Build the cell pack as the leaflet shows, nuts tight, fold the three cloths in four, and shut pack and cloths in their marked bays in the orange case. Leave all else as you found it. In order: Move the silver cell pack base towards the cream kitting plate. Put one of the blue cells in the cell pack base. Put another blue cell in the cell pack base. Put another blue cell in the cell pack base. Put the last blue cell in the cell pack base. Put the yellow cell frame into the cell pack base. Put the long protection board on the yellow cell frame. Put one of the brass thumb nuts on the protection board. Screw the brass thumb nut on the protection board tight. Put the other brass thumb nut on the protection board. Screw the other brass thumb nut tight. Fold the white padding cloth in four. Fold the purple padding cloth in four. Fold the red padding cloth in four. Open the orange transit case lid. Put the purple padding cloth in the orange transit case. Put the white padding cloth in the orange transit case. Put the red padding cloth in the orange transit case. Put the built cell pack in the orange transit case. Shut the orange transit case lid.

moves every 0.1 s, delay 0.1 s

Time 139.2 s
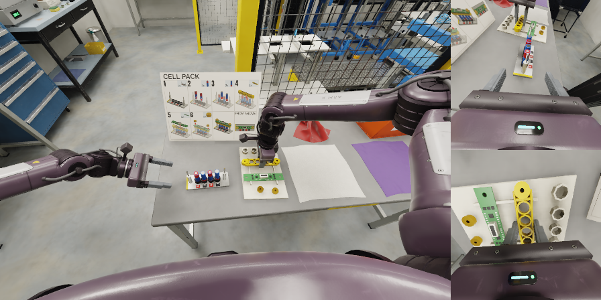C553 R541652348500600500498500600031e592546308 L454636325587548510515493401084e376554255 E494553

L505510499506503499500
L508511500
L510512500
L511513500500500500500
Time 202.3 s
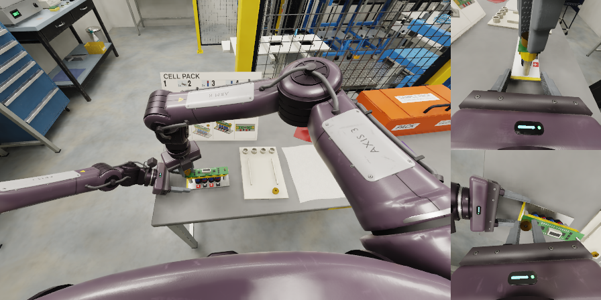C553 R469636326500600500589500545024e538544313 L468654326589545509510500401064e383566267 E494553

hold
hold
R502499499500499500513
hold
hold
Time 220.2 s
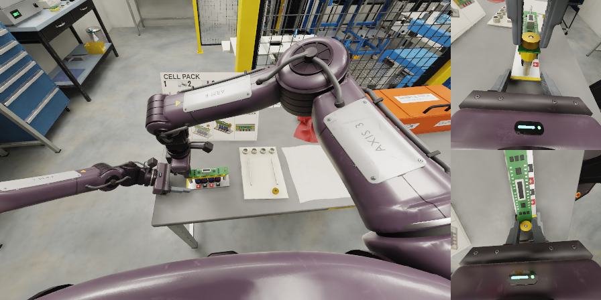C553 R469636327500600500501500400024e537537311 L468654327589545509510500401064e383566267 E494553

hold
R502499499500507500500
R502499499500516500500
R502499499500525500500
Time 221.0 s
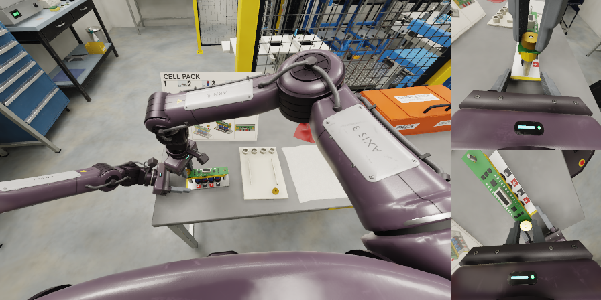C553 R469636327500600500452500412024e538541312 L468654327589545509510500401064e383566267 E494553

R502499499500537500500e497499499
R502499499500537500500e497500499
R502499499500535500500
R502499499500529500500e496501499
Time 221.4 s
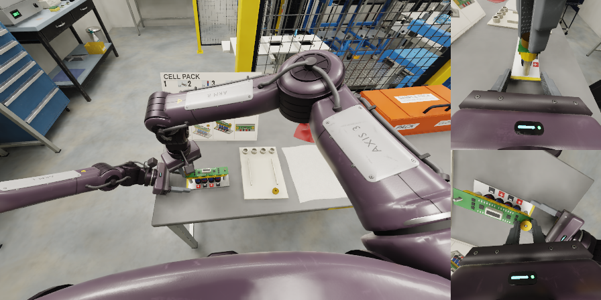C553 R469636327500600500410500457024e538542312 L468654327589545509510500401064e383566267 E494553

R501499499500521500500
R501499499500512500500e495496498
hold
hold
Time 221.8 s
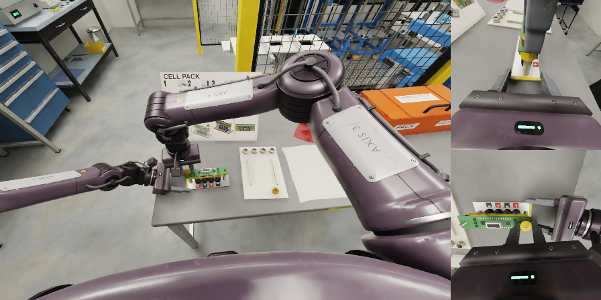C553 R469636326500600499402500481024e537541312 L468654327589545509510500401064e383566267 E494553

hold
R502499499501505500500
R502499499501510500500
R502499499500515500500
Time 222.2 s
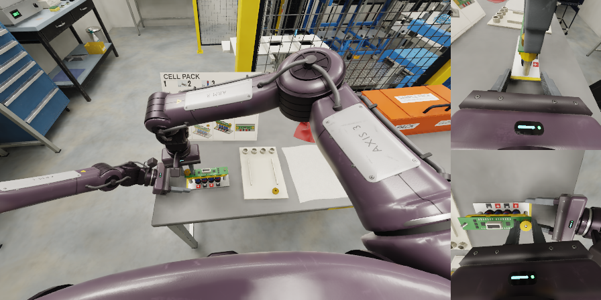C553 R469636326500600500401500485024e538540312 L468654327589545509510500401064e383566267 E494553

R502499500500520500500e498504500
R502499500500522500500e497499499
R502499499500522500500
R502499498500522500500
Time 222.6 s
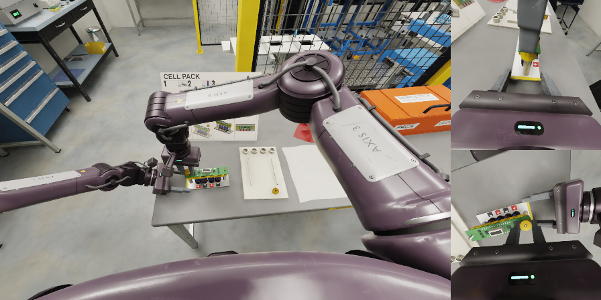C553 R469636327500600500401500512024e538541312 L468654327589545509510500401064e383566267 E494553

R502499498500522500500e497500499
R502499499500518500500
R502499499500512499500e495498498
R502499499500507500500
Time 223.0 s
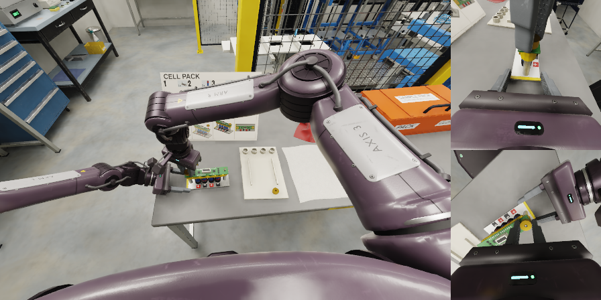C553 R469636327499600500409499541024e538541312 L468654327589545509510500401064e383566267 E494553

hold
hold
R501499498500500500512
hold
hold
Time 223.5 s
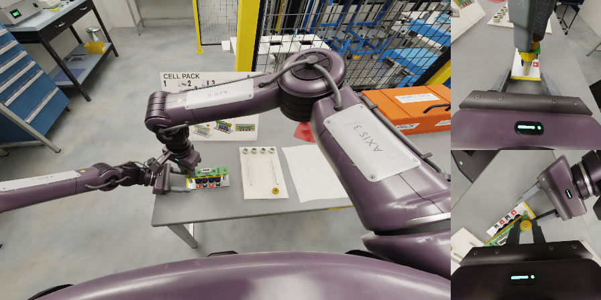C553 R469636327500600500411500546024e538540312 L468654326589545509510500401064e383565267 E494553

hold
R501499499
hold
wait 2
R502496499
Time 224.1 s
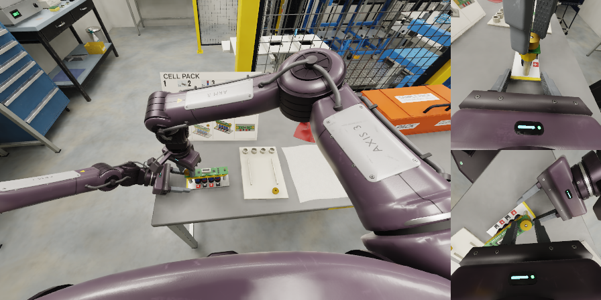C553 R469635327500600500411500546036e538540312 L468654327589545509510500401064e383565267 E494553

R502492499
R503487499500499500500
R505483498500498500500e502486498
R513484497500495500500e508479498
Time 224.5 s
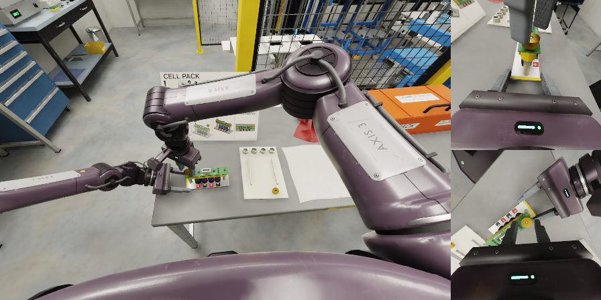C553 R470631326500600500411500546036e539539312 L468654327589545509510500401064e383565267 E494553

R523487496500492500500e518481500
R534493495500488500500
R543498493500485500500
R546501493500483500500
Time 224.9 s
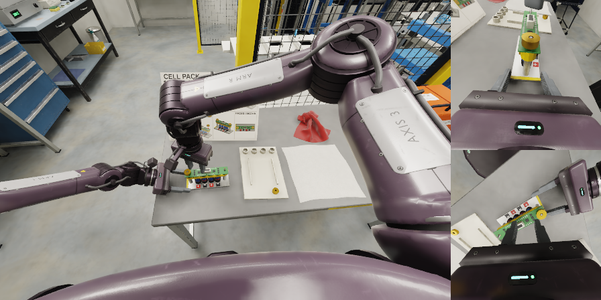C553 R481627325500600500405500532036e547531312 L468654327589545509510500401064e383566267 E494553

R547502492500482500500
R547502492500483500500
R547501493500483500500
R547502493500482499500
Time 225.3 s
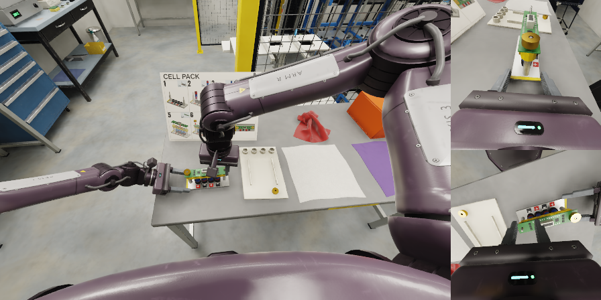C553 R504628322499600500400499502036e571527311 L468654327589545509510500401064e383566267 E494553

R547502492500482499500
R547502492500483500500
R547501493499483500500
R547501493499483499500
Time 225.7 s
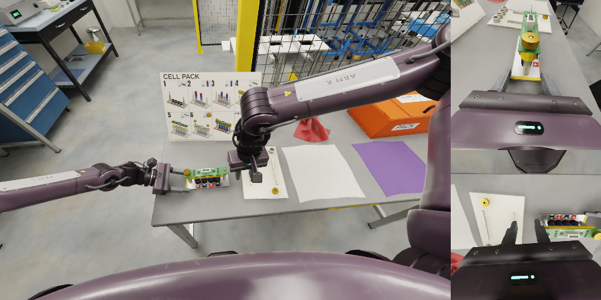C553 R522629319499600500402499478036e585526307 L468654327589545509510500401064e383566267 E494553

R547502493500483499500
R542505493500483500500
R537508494500484500500
R529513496500485500500e523517487
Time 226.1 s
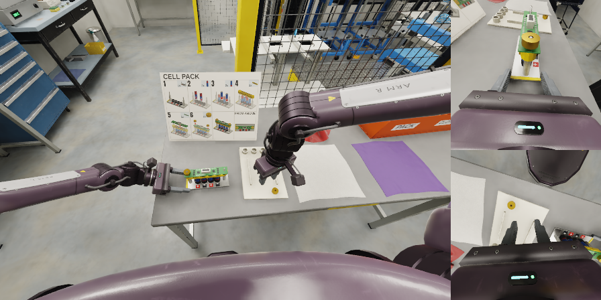C553 R541631316500600500411499454036e602527297 L468654327589545509510500401064e382566267 E494553

R521518498500486500500e517523493
R514522500500488500500e511523498
R510523500501490499500e507522501
R507520500501492499500e504520502
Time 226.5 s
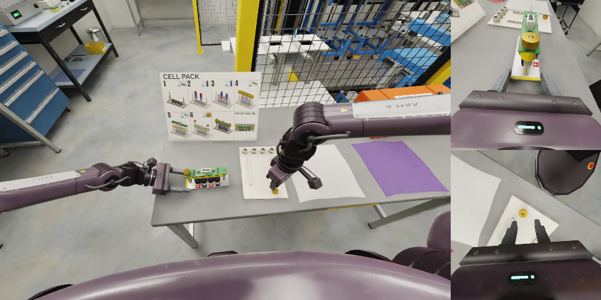C553 R549640316500600499422499437036e610536293 L468654327589545509510500401064e382566267 E494553

R505517500500494500500e501518502
R503514499e500512502
R501512499
R500511499
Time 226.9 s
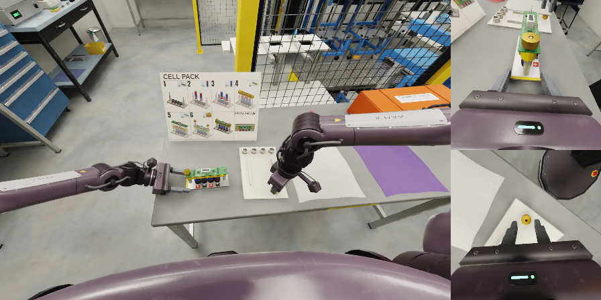C553 R551648316500600500427500431036e612544293 L468654327589546509510500401064e383566267 E494553

R500511498
R500509499
R501508499e500509501
R501505499e501509500
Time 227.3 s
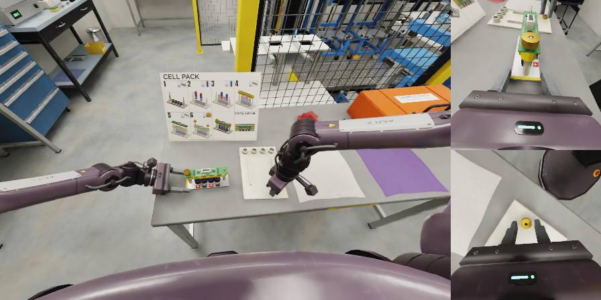C553 R551652316500600500427500432036e611545294 L468654327589545509510500401064e383566267 E494553

R501503499e499507501
Re499505501
hold
hold
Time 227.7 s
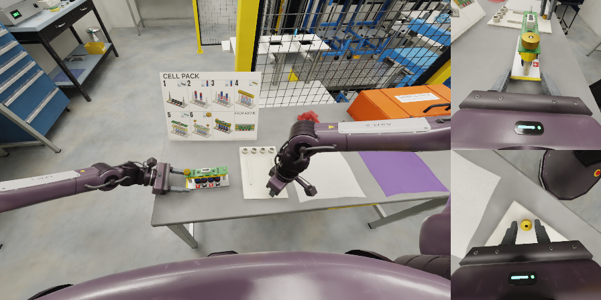C553 R551653316500600500427500432036e612548294 L468654327589546509510500401064e382565267 E494553

hold
hold
R500500499
hold
R500500499
hold
hold
R500499499500500500464
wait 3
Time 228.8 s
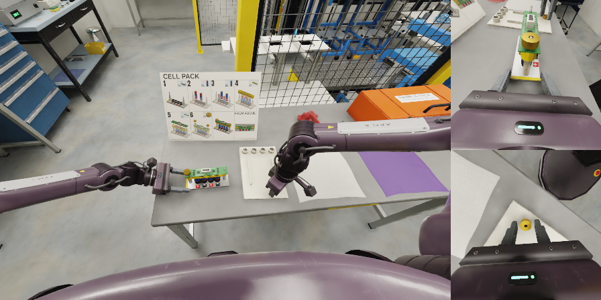C553 R551653316500600500427500432036e611548294 L468654327589545509510500401064e383565267 E494553

hold
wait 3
R501498499
R501495499
R500491499
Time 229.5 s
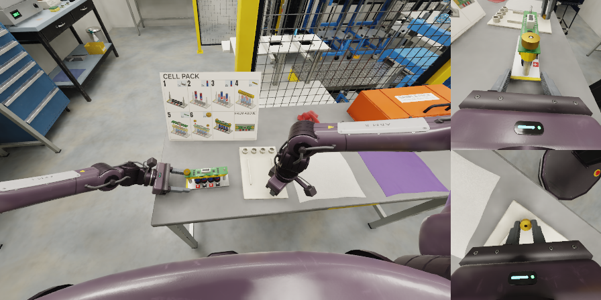C553 R551653316500600500427500432024e612548294 L468654327589545509510500401064e383565267 E494553

R500489499500499500500
R499487499500496500500
R497485500500492500500
R496486500500488500500
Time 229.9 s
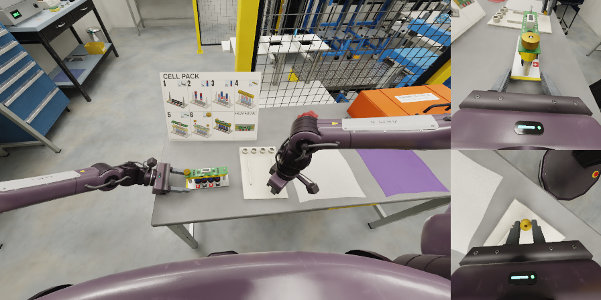C553 R550649316500600500429500430024e612547293 L468654327589545509510500401064e382565267 E494553

R495486500500485500500
R494486500500484500500
R494486500500483500500
R494487499500483500500
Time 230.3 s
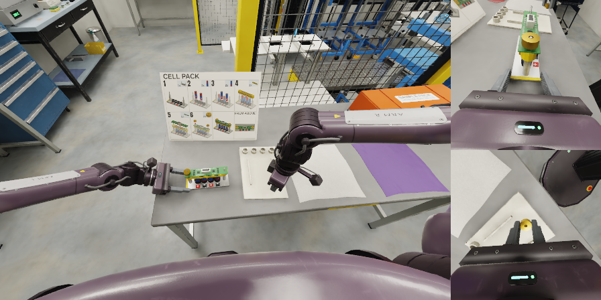C553 R548643317500600500446500416024e611544294 L468654327589545509510500401064e383565267 E494553

R494487499500483500500
R494486500500483500500e494489504
R494486500500483500500
R494487500500483500500
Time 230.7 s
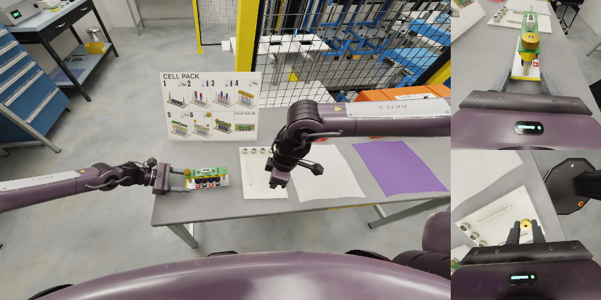C553 R545637317500600500470500405024e609540295 L468654327589546509510500401064e383566267 E494553

R494487500500483500500
R493486500500483500500
R493488500500483500500
R491490501500483500500
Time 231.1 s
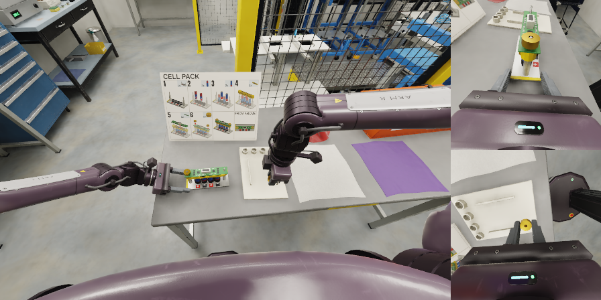C553 R542631317500600500496500400024e607537296 L468654327589545509510500401064e383566267 E494553

R488492503500483500500
R486495504500483500500
R484498504500483501500
R483499504500483501500e483494510
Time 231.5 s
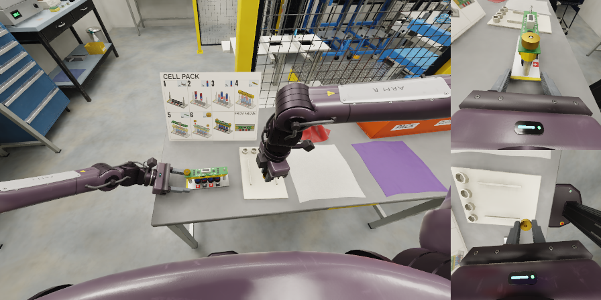C553 R537628319501600500522500403024e603534299 L468654327589546509510500401064e383566267 E494553

R483499504500483500500
R484498505500483500500
R483499505501483500500
R483499505501483500500
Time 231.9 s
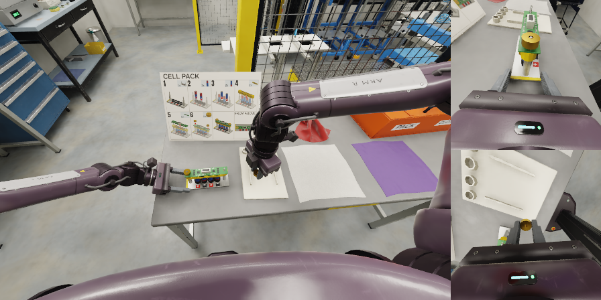C553 R529627321500600499547499412024e595532303 L468654327589546509510500401064e383565267 E494553

R484499504500483500500
R484498504500482501500
R483498505500482501500
R483499505500483500500
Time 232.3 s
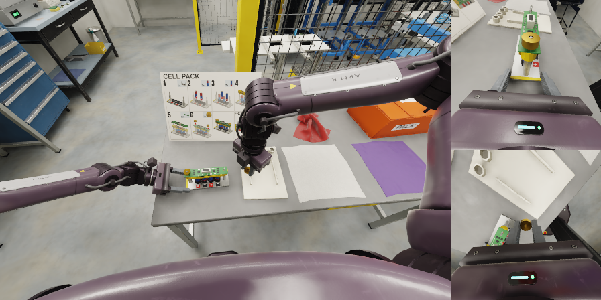C553 R521627324500600500569500428024e588530307 L468654327589546509510500401064e383565267 E494553

R483499505500483500500
R483499504500483500500
R483499504501483500500
R484498505501483501500
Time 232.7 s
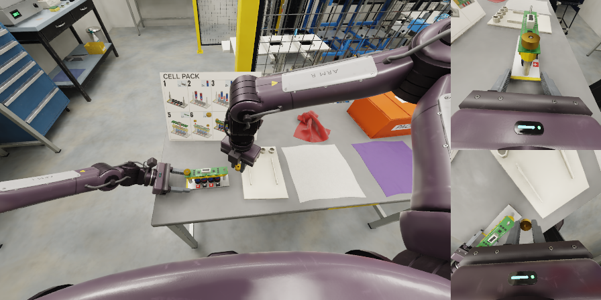C553 R513627326500600500586499449024e579529309 L468654327589546509510500401064e383565267 E494553

R484498505500483501500
R485500504500484500500
R487501503500486500500
R491503502500490500500
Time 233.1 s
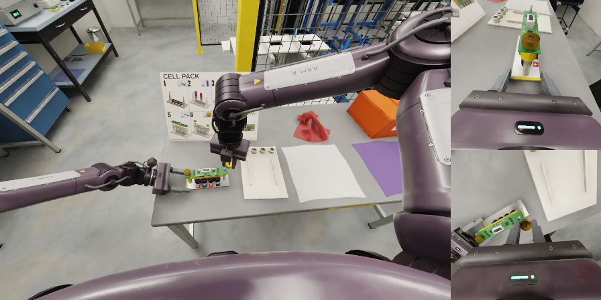C553 R506627329500600500596500472024e572528311 L468654327589546509510500401064e383565267 E494553

R495506501500494500500
R498508500
R500507500
R501505499
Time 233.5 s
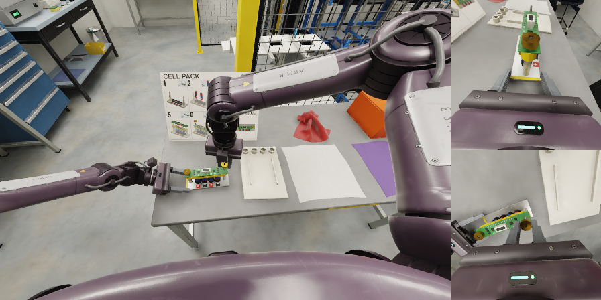C553 R503630330500600500599500483024e568529312 L468654327589546509510500401064e383565267 E494553

R501503499
hold
R501499499500499500500
hold
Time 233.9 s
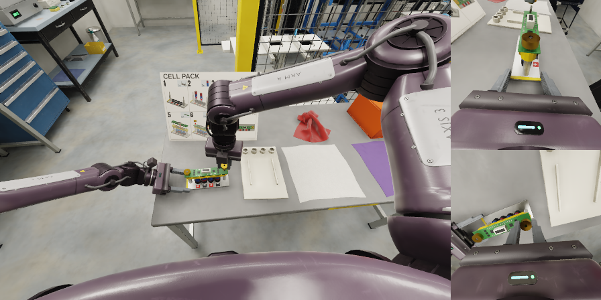C553 R502631330500600500598500483024e567530312 L468654327589546509510500401064e383565267 E494553

hold
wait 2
R502499499
hold
hold
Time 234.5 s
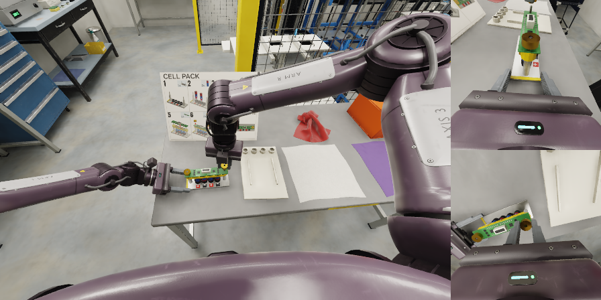C553 R503631330500600500599500484024e567530312 L468654327589546509510500401064e383565267 E494553

hold
R501500498
hold
R501501499
R501501499
R502502499
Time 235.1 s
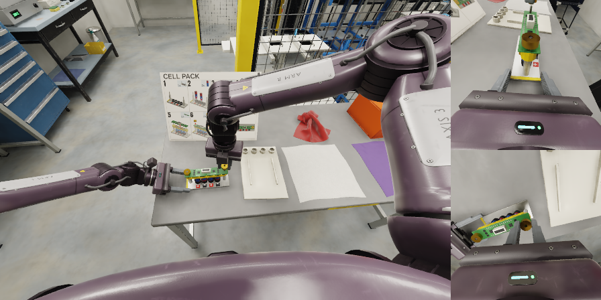C553 R503632330500600500599500484024e567530312 L468654327589546509510500401064e383565267 E494553

R502502498
R501502498
R501502499
R501502499
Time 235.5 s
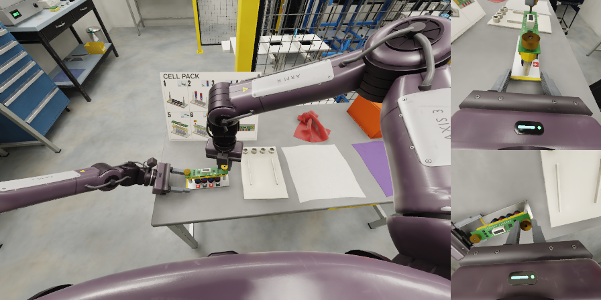C553 R503633330500600500599500484024e567531313 L468654327589546509510500401064e383565267 E494553

R502502499
R502502499
R502502499
R502502499
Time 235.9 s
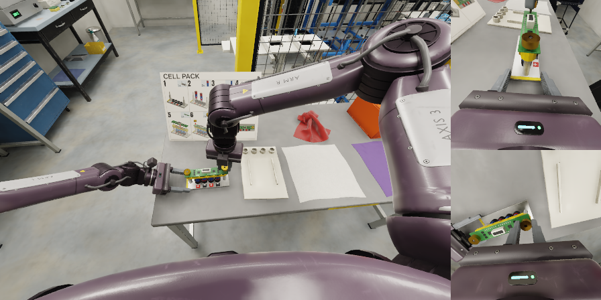C553 R503634330500600500599500484024e567532313 L468654327589546509510500401064e383565267 E494553

R502502499
R502502499
R502501499
R502501499
R502502499
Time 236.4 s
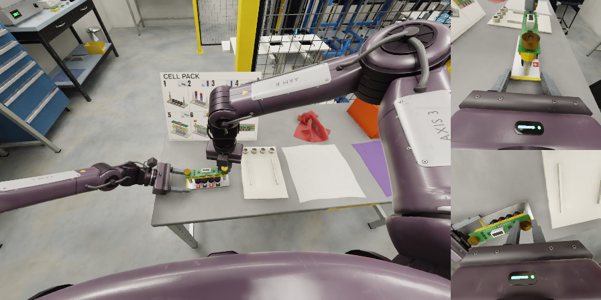C553 R503635330500600500599500484024e567532313 L468654327589545509510500401064e383566267 E494553

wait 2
R502502499500509500500
R502502499500520500500
R502502499500530500500
R502502499500538500500e500508502
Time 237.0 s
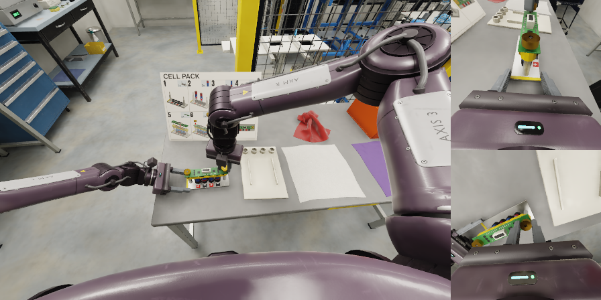C553 R503635330500600500595500470024e568533313 L468654327589545509510500401064e383566268 E494553

R502502498500541499500
R502502498500542499500
R502502498500542500500
R502502498500542500500e500506501
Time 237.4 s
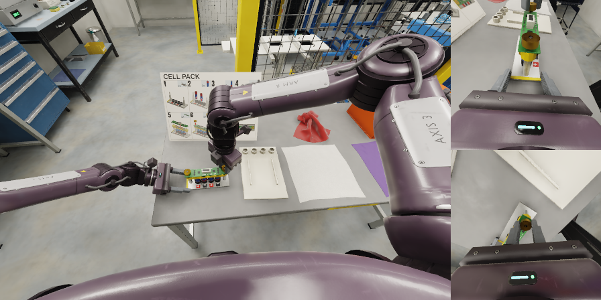C553 R503635330500600500562500421024e569537314 L468654327589545509510500401064e383566267 E494553

R502502498500543500500e498500500
R502502498500543500500
R502502498500542500500e498503501
R503502498500542500500e498501501
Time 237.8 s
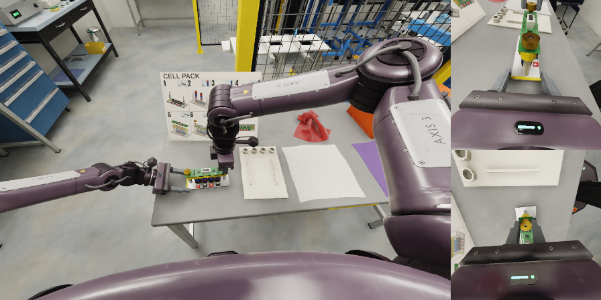C553 R503635330500600500502500400024e570538314 L468653327589545509510500401064e383565267 E494553

R502502498500542500500
R502502498500542500500e498500500
R502501498499542500500
R502501498499542500500e499505501
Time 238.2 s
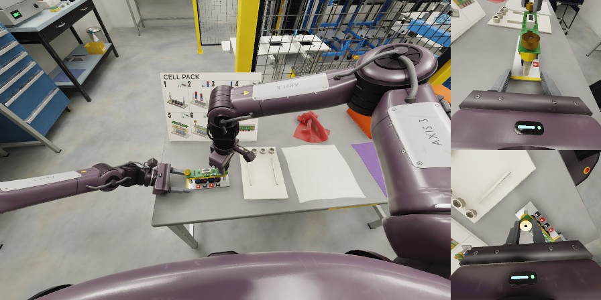C553 R502635330500600500442500418024e569538314 L468654327589545509510500401064e383566267 E494553

R502501498500543500500e498498500
R502501498500543500500
R502501498500542500500e499504501
R502501498500542500500e498498500
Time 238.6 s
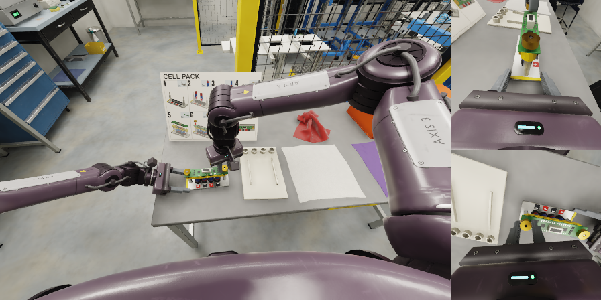C553 R503635330500600500403500477024e570539314 L468654327589545509510500401064e383565267 E494553

R502501497500542500500
R502501497500542500500e498501500
R502501498499542500500e498498500
R502501498499542500500
